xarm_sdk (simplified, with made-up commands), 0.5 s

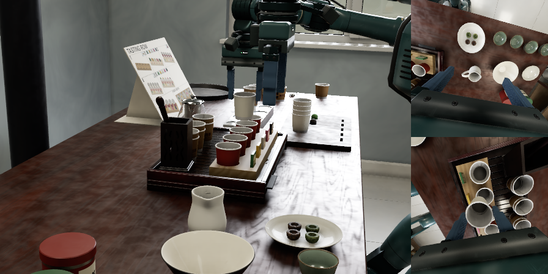R 500 25 218, -1 -1 -100, 100 0 -1, 57. L 381 387 301, 0 0 -100, 0 100 0, 110. Base. Camera 264 1299 476, 24 -93 -27, -97 -26 2
right.set_servo_cartesian([499.8, 25.5, 218.1, -179.6, 0.4, 89.9])
right.set_gripper_position(439)
left.set_servo_cartesian([380.9, 387.1, 301.2, 179.9, 0.0, -180.0])
left.set_gripper_position(850)
base.move(0.0, 0.0, 0.0)

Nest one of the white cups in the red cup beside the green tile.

right.set_servo_cartesian([519.7, 105.9, 183.9, -180.0, 0.2, 90.0])
right.set_gripper_position(426)
left.set_servo_cartesian([380.8, 387.0, 300.9, 180.0, 0.0, -180.0])
base.move(-0.1, -0.1, 0.0)
